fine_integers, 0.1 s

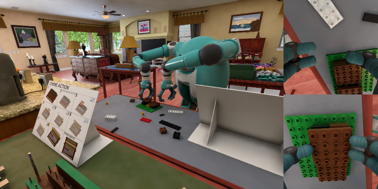R 397 -116 48, -2 0 -100, -97 -23 2, 52, tips 0 -35 133, 12 34 135, -12 34 135. L 334 36 68, -1 -1 -100, 100 1 -1, 42, tips 0 30 130, 12 -29 131, -12 -29 131. Base. Camera 938 722 436, -48 -81 -33, -85 52 -4
39688,-11600,4800,24558,-19424,-225,5242,0,-3516,13334,1151,3437,13456,-1151,3435,13478,33421,3573,6796,-22050,-22315,193,4214,0,3036,12958,1151,-2874,13102,-1151,-2900,13100,0,0,0

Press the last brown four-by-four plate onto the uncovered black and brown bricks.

39662,-11602,4261,24558,-19506,-238,3755,0,-2999,13160,1152,2998,13315,-1151,3100,13417,33422,3573,6790,-22052,-22313,194,4211,0,3097,12930,1151,-2931,13128,-1151,-2931,13110,2,-1,-3
